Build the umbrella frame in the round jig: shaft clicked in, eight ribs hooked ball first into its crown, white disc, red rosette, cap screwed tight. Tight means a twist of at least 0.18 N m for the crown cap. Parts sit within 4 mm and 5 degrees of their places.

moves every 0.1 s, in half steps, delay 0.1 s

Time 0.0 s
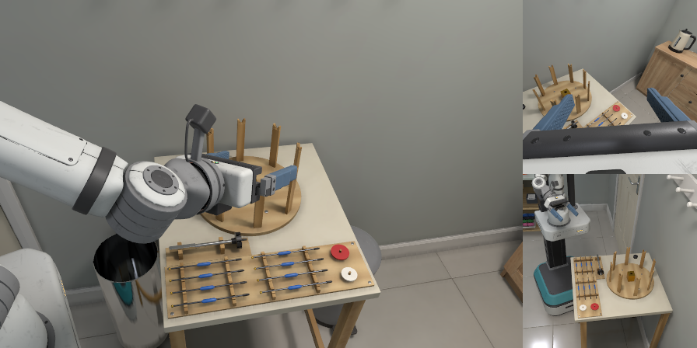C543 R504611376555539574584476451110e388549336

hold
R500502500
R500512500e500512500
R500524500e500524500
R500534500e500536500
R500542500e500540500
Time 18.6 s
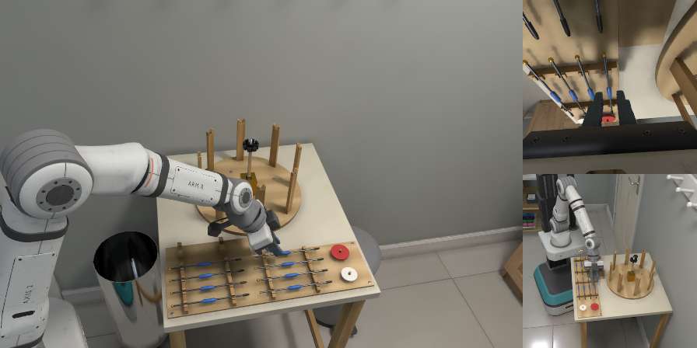C543 R522710411549587511480499598020e433605360

R516528502
R512522501498500501500
R508512500
R504506501500500500500
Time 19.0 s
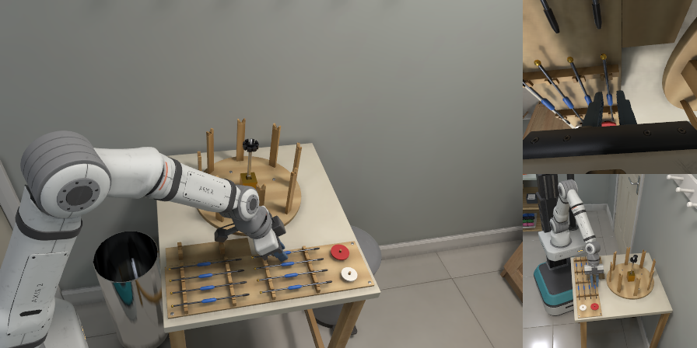C543 R526715411548587510480500598020e438608363

hold
hold
R498498500500500500480
hold
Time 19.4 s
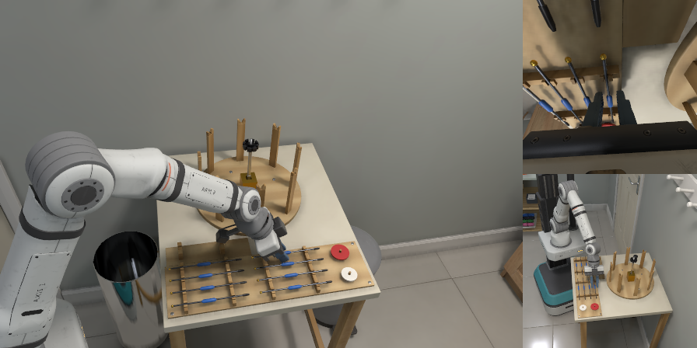C543 R526716411548587510480500598020e438608363

hold
hold
hold
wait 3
R500484500
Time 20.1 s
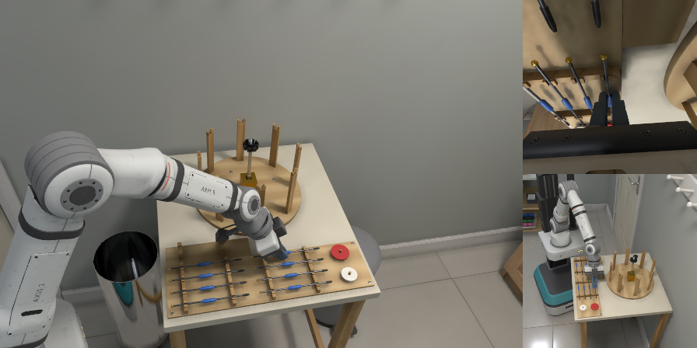C543 R526716411548587510480500598007e438608363

R500462500500498500500
R500432500498488500500
R502410500496478499500
R500400502494470499500
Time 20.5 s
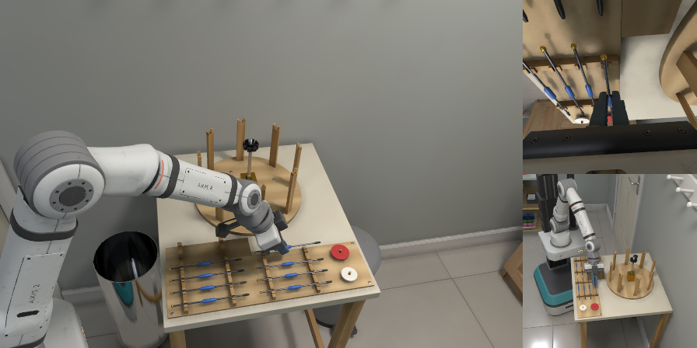C543 R526708411548587511476501597007e435606360

R497398505494464499500
R496404509494462500500
R493410513494462499500
R492418516494462499500
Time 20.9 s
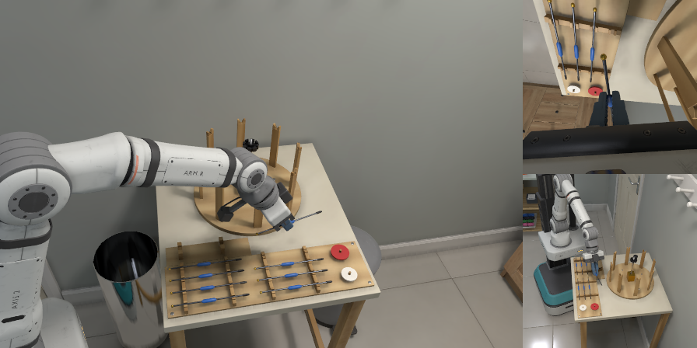C543 R525686412545587520453505588007e427602354

R489424520495462497500
R488434524495462497500
R485442527493462496500
R482448530495462497500
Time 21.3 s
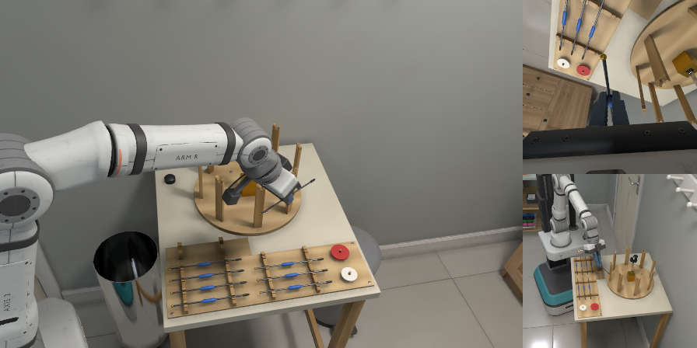C543 R523670417540587528430509571007e424600351

R479454534495462497500
R476460537495462495500
R475468541497462495500
R474476545497462495500
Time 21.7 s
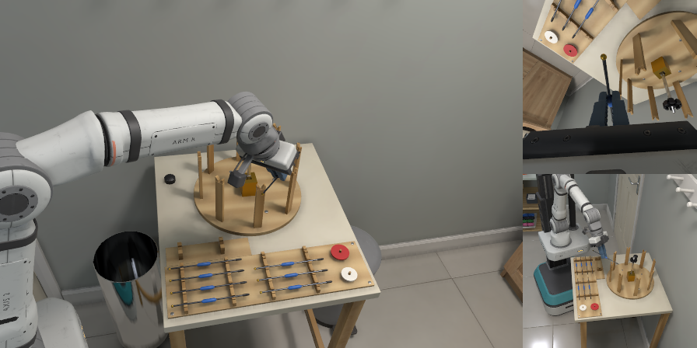C543 R518660424534588535413514548007e423600351

R471482548497462495500
R468490552497462495500
R468494554497462495500
R467498556499462496500
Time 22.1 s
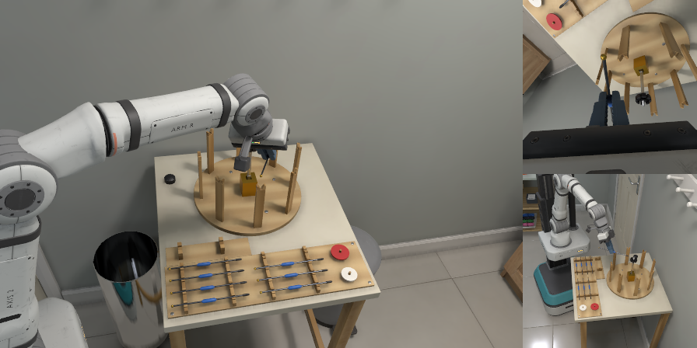C543 R513656433527587540405518524007e424601354

R465498557500462494500
R465500555500462494500
R465500557500462494500
R465502557500462494500
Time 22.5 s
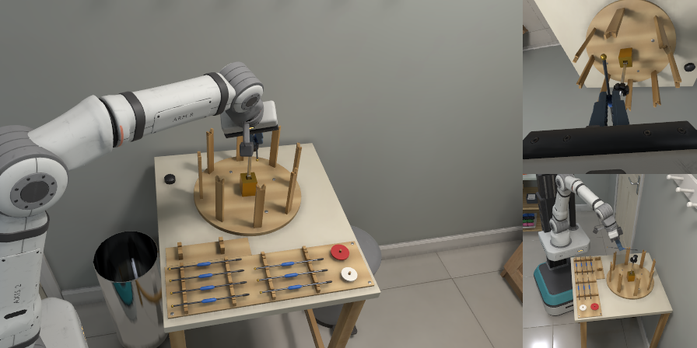C543 R505655447517587546403523492007e426602358

R465500557501462494500
R465502555501462494500
R466504553501462494500
R466506553501462494500
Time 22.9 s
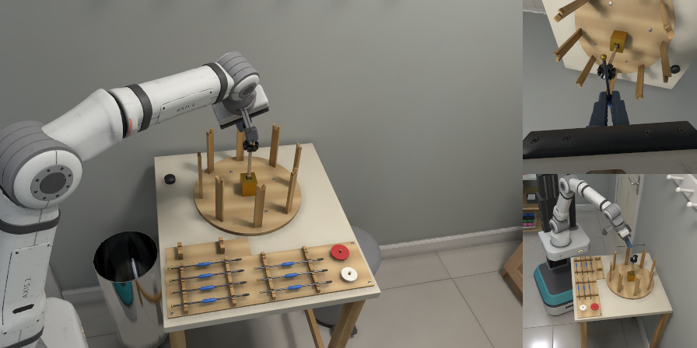C543 R497655459508587550411528465007e428604364

R469510550501462494500
R469512550503462495500
R472518546503462495500
R473526541503462495500
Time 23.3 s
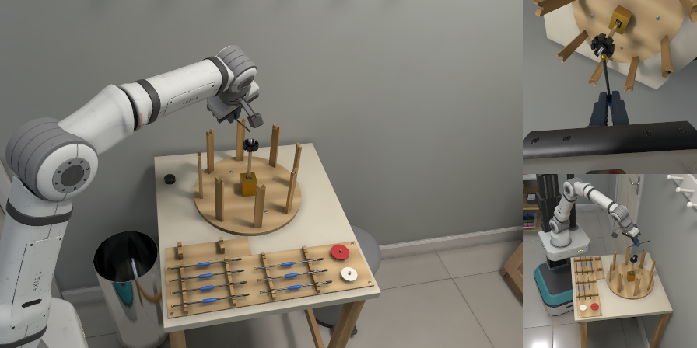C543 R490657470497586551426532442007e431608371

R477536535503464497500
R484550523505468497500
R493558511505474497500
R498552501502484499500
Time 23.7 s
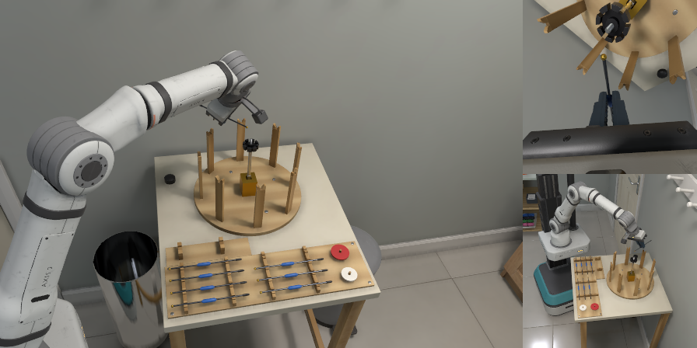C543 R485666478486585551445536425007e434612377

R500540500500492500500
R500522500
hold
hold
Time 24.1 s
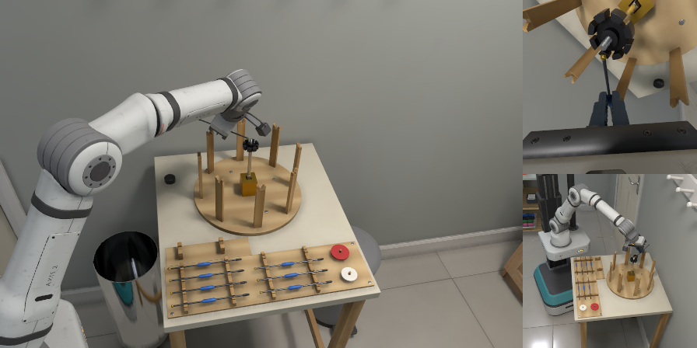C543 R485674478482584551451537421007e436614379

hold
R499506498500500498500
R499514496499500496500
R499516498497500495500
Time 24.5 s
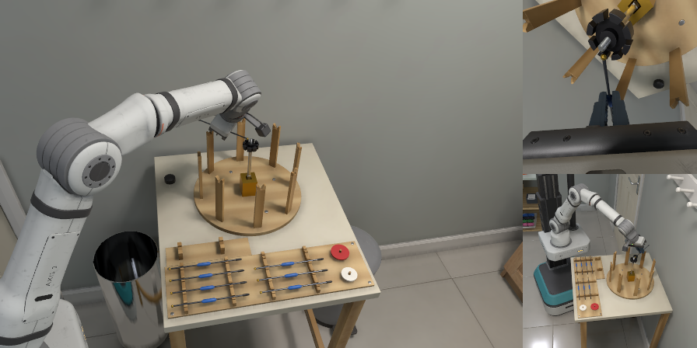C543 R485675478483584551452538421007e436613378

R500516500497500495500
R500514500496500493500
R502510499494500490500
R500508498492500490500
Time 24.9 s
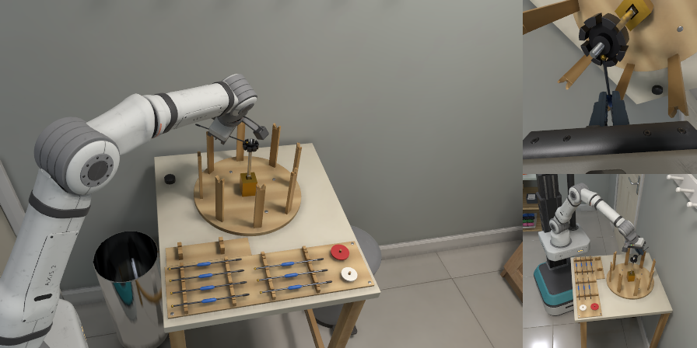C543 R485678478486586549453538420007e435613379

R500506498494500492513
R500504500497500495500
hold
hold
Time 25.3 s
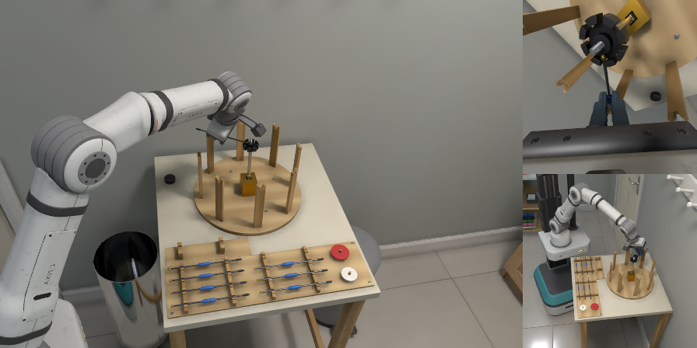C543 R485680478491589545455537419007e434613379

hold
hold
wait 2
R502484492
R503468486
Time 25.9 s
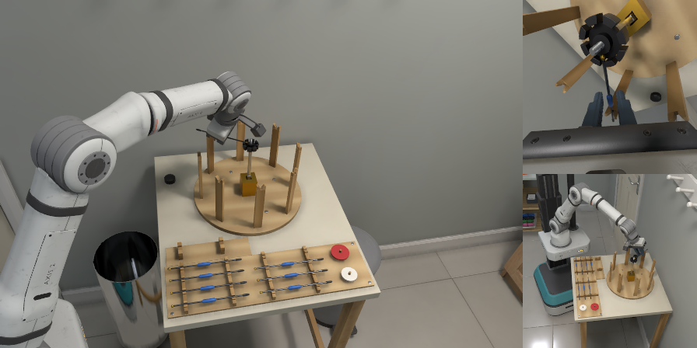C543 R485680478492589545455537419020e434613379

R504460484500504502500
R503466488498508501500
R506476485495514503500
R510488476495522505500
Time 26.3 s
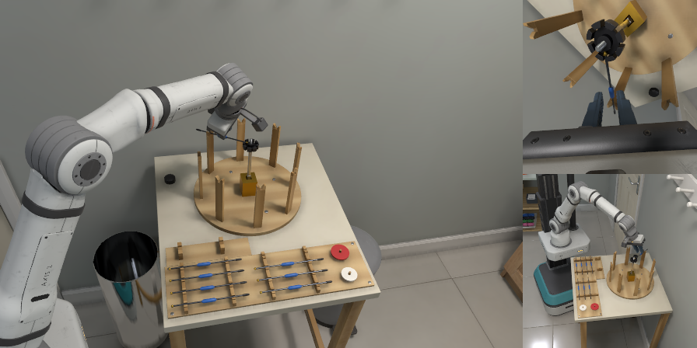C543 R486674475492589545453537419020e433611377

R519494466494528507500
R523496456494534507500
R524498453494536507500
R525500451494538507500
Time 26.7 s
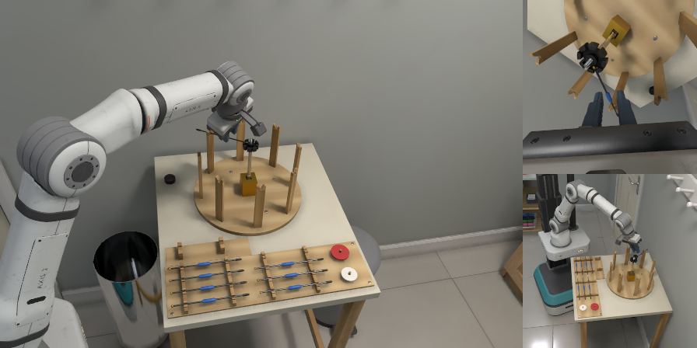C543 R489671469496590542439531428020e432609373

R524500453492538506500
R524500453494538507500
R524500453495538505500
R525500451497538503500
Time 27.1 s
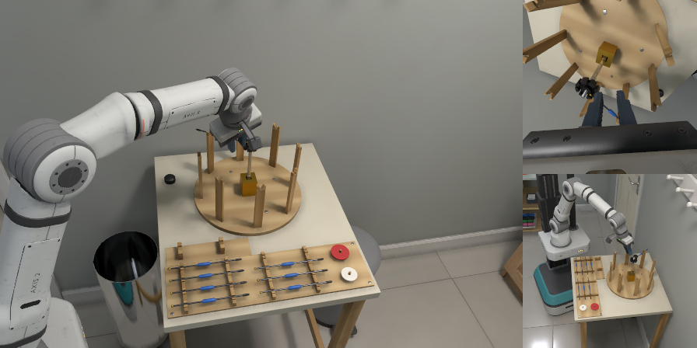C543 R495671457504592538417524450020e430607368

R524500453497538503500
R525500451497536505500
R524500453499536506500
R524498453499538504500
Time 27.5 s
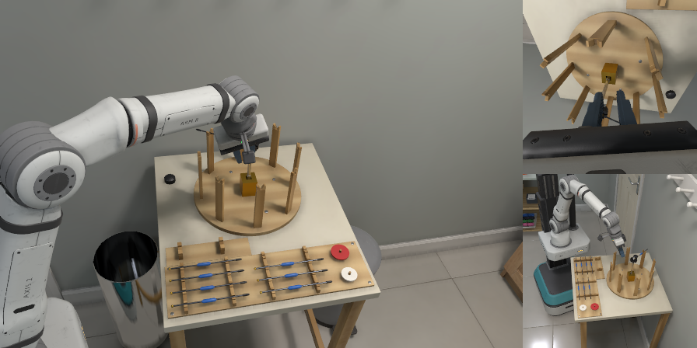C543 R500671447511593534405520475020e428604363

R523500452500538502500
R524500453500538502500
R525498451501538502500
R524500453501538502500
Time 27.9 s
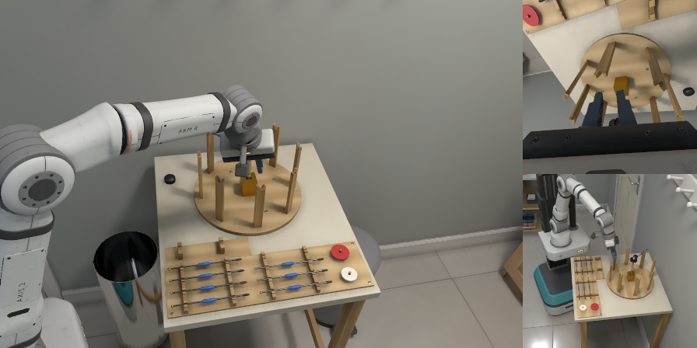C543 R505671438517594531402518499020e427603359

R524500453502538500500
R524498453502538500500
R525498451504538501500
R524500453504538501500
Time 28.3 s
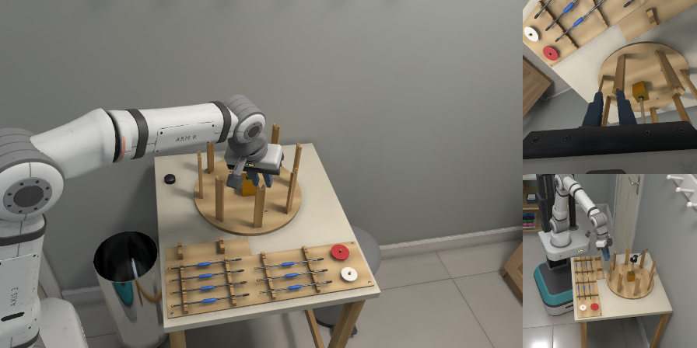C543 R510671427524594526405516528020e425601355

R524500453504538499500
R524500453504538499500
R525500451506538500500
R522502454507538498500
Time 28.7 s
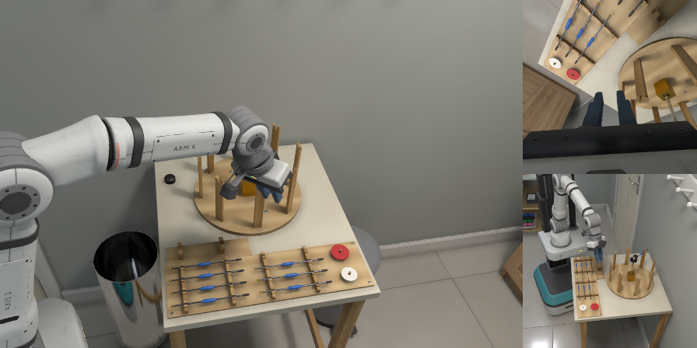C543 R516671415531593521419514557020e423600352

R521514458507538498500
R517528465509538498500
R516548471509536498500
R512564478509536496500
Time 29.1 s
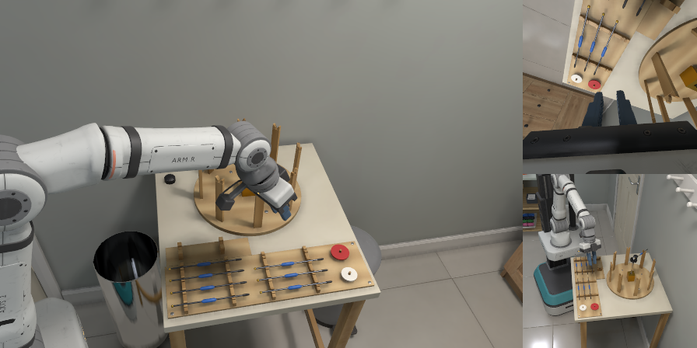C543 R521674406537591517439510579020e422600349

R508584485511536497500
R504596491511536497500
R503598495509534496500
R500594498509530496500
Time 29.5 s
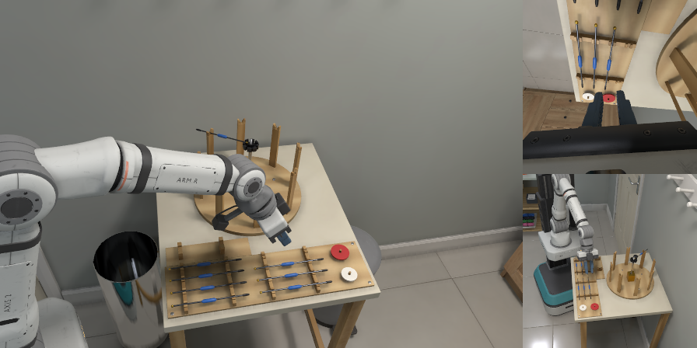C543 R523692403544589513463505593020e426601351

R500570500509522496500
R498544500507514498500
R498520500
hold
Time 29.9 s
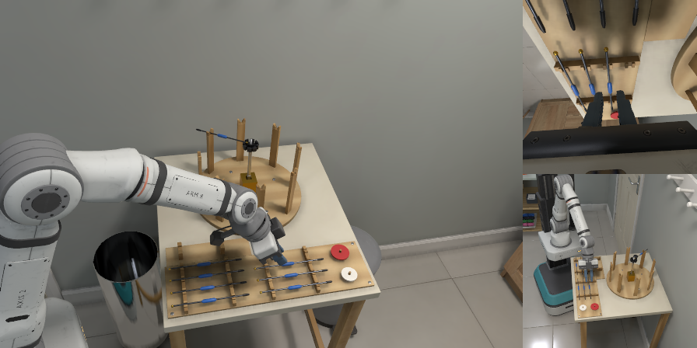C543 R523707402548587510479500598020e431603356

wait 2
R500500500
R502504500
R508512502
R514522503
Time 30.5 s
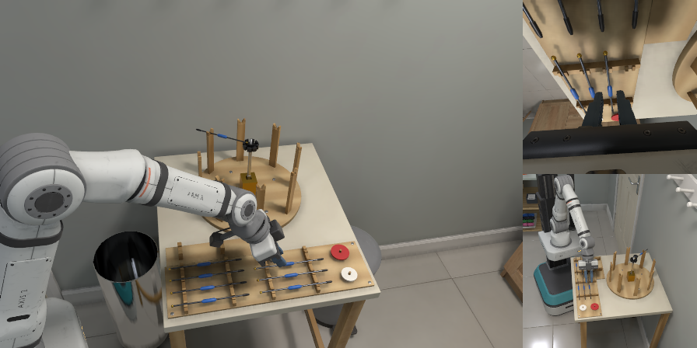C543 R523708403548587510480500598020e432604356

R516530504
R516528504
R512522501
R508514500
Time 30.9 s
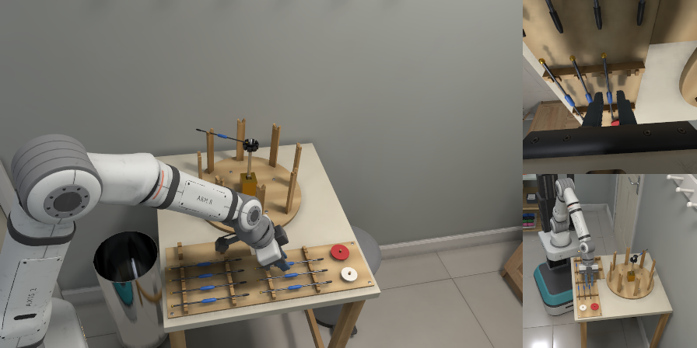C543 R527714403548587510480500598020e437606359

hold
hold
R500498500500500500480
hold
